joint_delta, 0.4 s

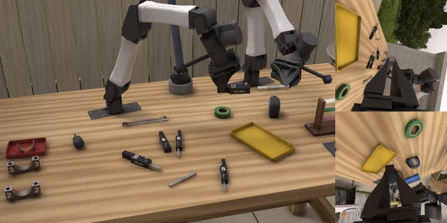R joints 40 22 66 70 72 -20, 353 -5 177, 8 46 -89, -90 41 13, 18. L joints -4 -9 140 -15 26 -115, 446 189 187, 45 -87 -19, 7 -18 98, 11. Camera 1518 -643 840, -81 31 -50, 37 93 -2

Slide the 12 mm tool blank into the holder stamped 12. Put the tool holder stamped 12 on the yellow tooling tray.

R500500500500500500490 L535485537436528541495
